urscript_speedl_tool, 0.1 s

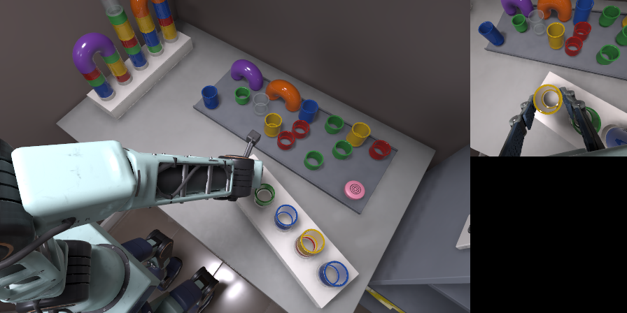R -7 703 297, 6 90 43, 99 0 -14, 53. Base. Camera 827, -4 90 43, 100 5 0

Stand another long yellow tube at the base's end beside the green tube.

speedl(in_tool([0.000, 0.000, 0.000, 0.00, 0.00, 0.00]), a=5)
rq_move(128)
set_base([0.000, 0.000, 0.00])
